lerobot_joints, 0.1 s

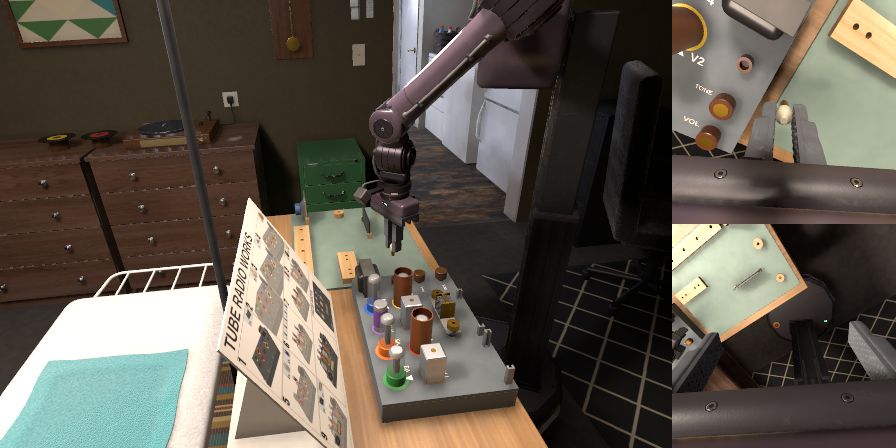R joints 149 -11 -117 70 -78 67 164, 436 88 574, 0 0 -100, 0 -100 0, 110. L joints 47 100 -92 115 -46 -10 153, 245 460 117, 0 0 -100, 79 -61 0, 13. Torso joints 935. Base. Camera 41 1250 595, 35 -81 -46, -93 -38 -5
{"right_j1.pos": 148.7, "right_j2.pos": -11.4, "right_j3.pos": -117.2, "right_j4.pos": 70.3, "right_j5.pos": -77.8, "right_j6.pos": 66.7, "right_j7.pos": 164.2, "right_grip.pos": 100, "left_j1.pos": 47.4, "left_j2.pos": 100.4, "left_j3.pos": -91.8, "left_j4.pos": 115.0, "left_j5.pos": -46.5, "left_j6.pos": -10.3, "left_j7.pos": 152.8, "left_grip.pos": 12, "t1.pos": 934.7, "forward.pos": 0.0, "left.pos": 0.0, "turn_left.pos": 0.0}

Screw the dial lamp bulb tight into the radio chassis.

{"right_j1.pos": 148.7, "right_j2.pos": -11.5, "right_j3.pos": -117.3, "right_j4.pos": 70.2, "right_j5.pos": -77.8, "right_j6.pos": 66.8, "right_j7.pos": 164.1, "right_grip.pos": 100, "left_j1.pos": 50.2, "left_j2.pos": 103.0, "left_j3.pos": -96.6, "left_j4.pos": 110.4, "left_j5.pos": -43.9, "left_j6.pos": -6.5, "left_j7.pos": 151.3, "left_grip.pos": 11, "t1.pos": 934.5, "forward.pos": -0.1, "left.pos": -0.1, "turn_left.pos": 0.0}
